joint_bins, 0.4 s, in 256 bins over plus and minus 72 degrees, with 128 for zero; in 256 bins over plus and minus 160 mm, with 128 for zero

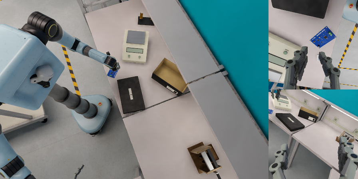R joints 12 37 60 -64 85 -127, 473 -354 1113, 35 91 -21, 87 -24 43, 104. L joints -12 19 112 4 -105 -42, 273 384 984, -10 27 -96, -72 -68 -11, 28. Torso joints 709. Camera 649 -56 2103, -13 28 -95, 92 40 -1

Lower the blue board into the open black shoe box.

128 128 128 128 128 128 255 134 125 102 139 131 168 70 128
